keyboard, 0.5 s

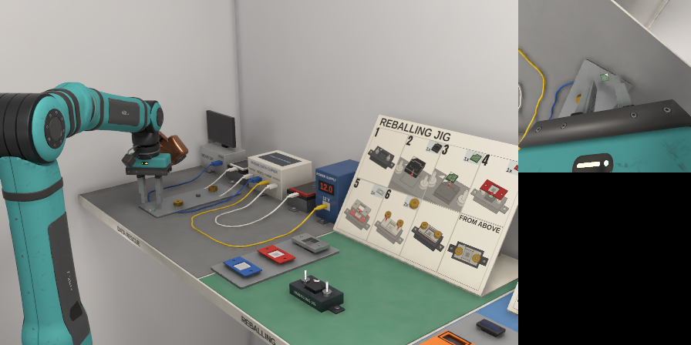R -307 593 1601, 0 100 1, -98 0 18, 31. Camera 632, -1 31 95, 100 4 0

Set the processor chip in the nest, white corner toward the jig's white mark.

> f17
